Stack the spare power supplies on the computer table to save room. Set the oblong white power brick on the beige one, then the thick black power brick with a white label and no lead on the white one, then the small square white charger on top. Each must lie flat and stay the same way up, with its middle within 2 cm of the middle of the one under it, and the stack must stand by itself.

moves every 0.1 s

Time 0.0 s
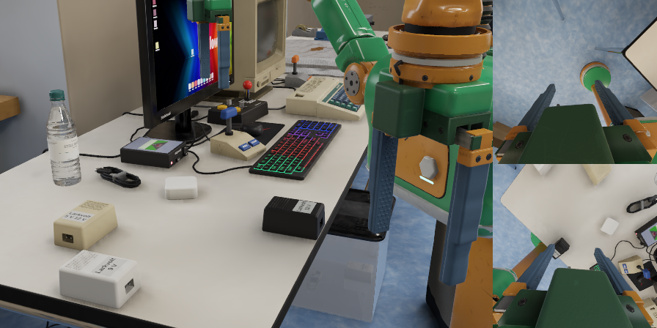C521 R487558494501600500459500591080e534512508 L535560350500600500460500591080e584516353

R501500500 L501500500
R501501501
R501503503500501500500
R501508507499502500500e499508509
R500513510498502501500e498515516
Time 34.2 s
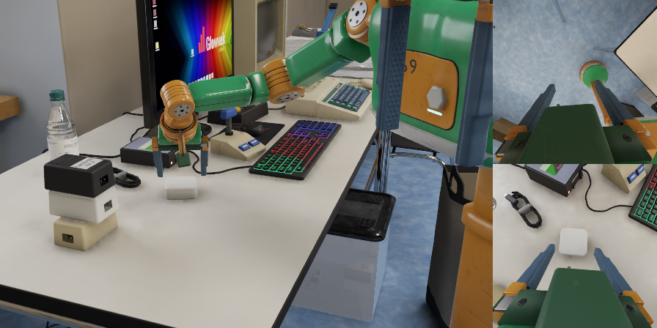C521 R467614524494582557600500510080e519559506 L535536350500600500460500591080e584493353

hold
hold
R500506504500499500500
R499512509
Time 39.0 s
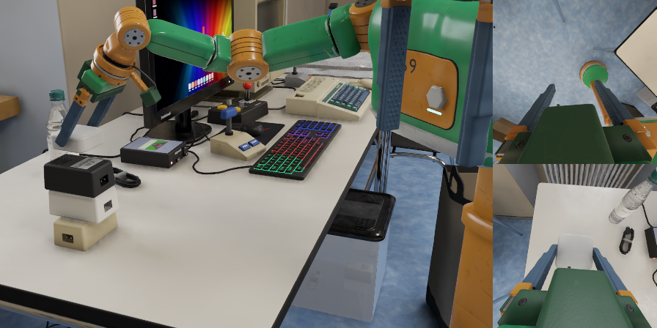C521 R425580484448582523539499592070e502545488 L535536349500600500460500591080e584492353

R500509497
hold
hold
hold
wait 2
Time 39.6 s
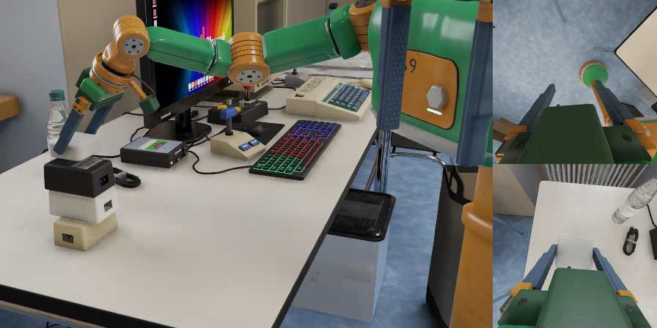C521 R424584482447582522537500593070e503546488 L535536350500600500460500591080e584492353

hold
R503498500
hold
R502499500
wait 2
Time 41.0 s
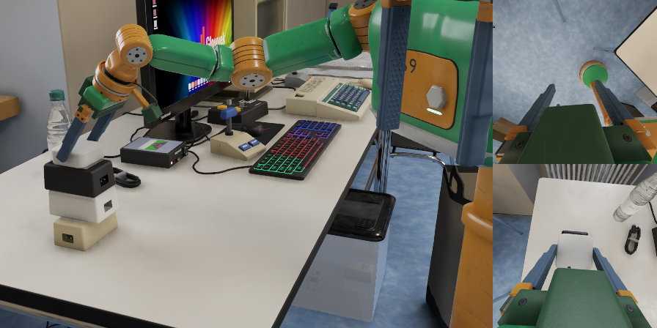C521 R425587482447582522537500593070e503548489 L535536350500600500460500591080e584492353

R502503500
R502499500
hold
hold
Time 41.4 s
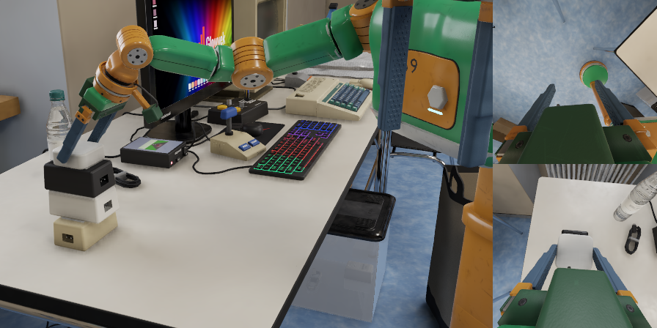C521 R425587482447582522537500593070e503548489 L535536350500600500460500591080e584492353

hold
hold
hold
R501499500500500501510
hold
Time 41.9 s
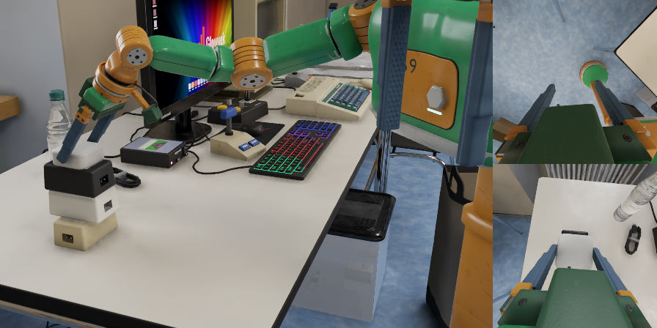C521 R425587482447582522537500593070e504548489 L535536350500600500460500591080e584492353

hold
R502500501
R502499500
R506493499
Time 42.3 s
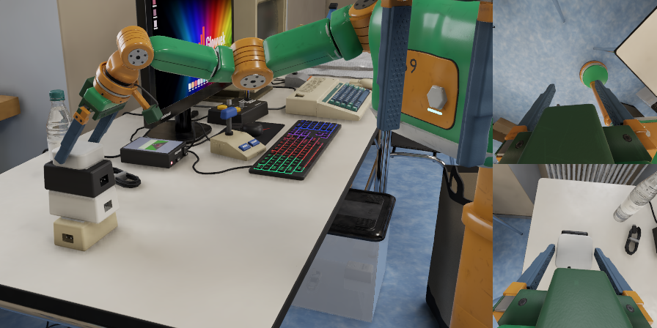C521 R425587483446582522537500593080e504548489 L535536350500600500460500591080e584492353

R510486497
R516476495
R521467493
R523462492
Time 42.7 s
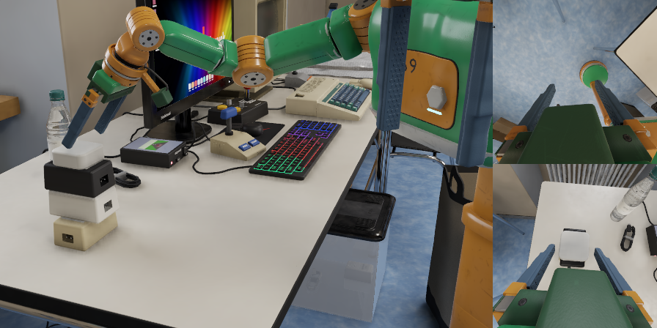C521 R431578480446581521537500593080e504547492 L535536350500600500460500591080e584492353

R523461491
R518468493
R513478496
R507489498
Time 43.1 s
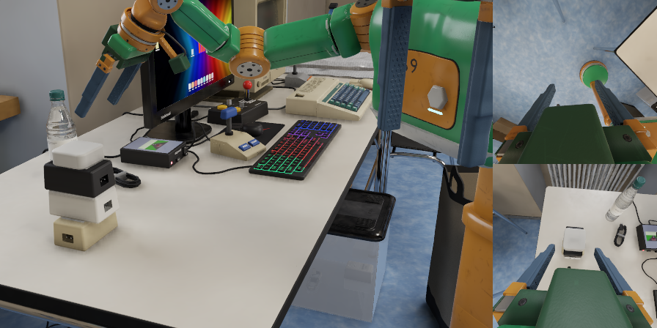C521 R438564477446581522537500593080e503543492 L535536349500600500460500591080e584492353

R503496499
hold
hold
hold
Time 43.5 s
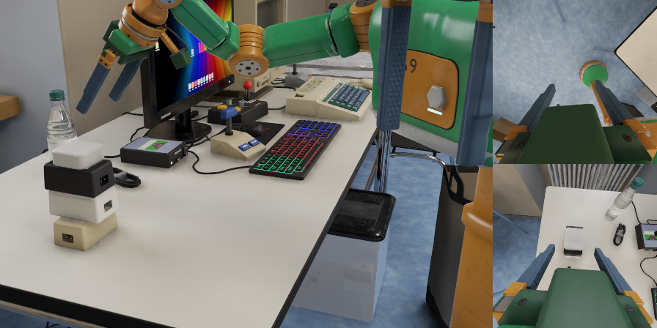C521 R438563477446582522537500593080e503543492 L535536350500600500460500591080e584492353

hold
hold
hold
hold
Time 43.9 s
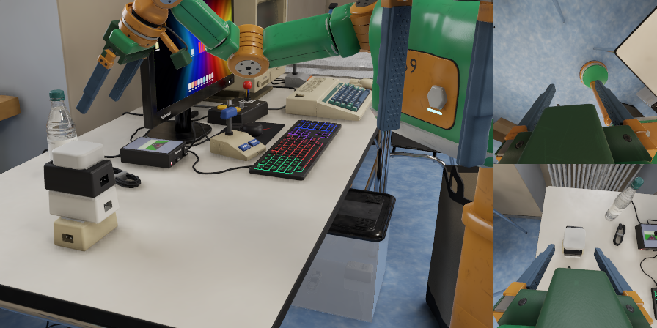C521 R438563477447582522537500593080e503543492 L535536350500600500460500591080e584492353

hold
hold
hold
hold
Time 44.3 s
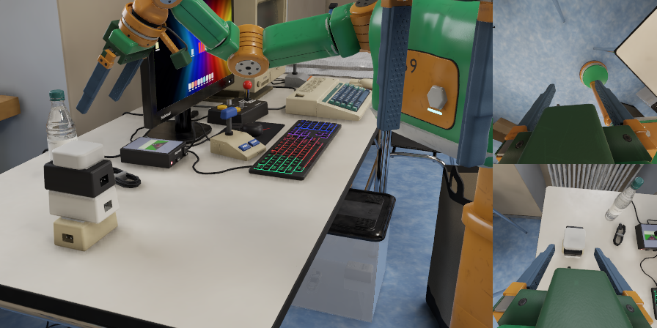C521 R438563477447582522537500593080e503543492 L535536350500600500460500591080e584492353

done
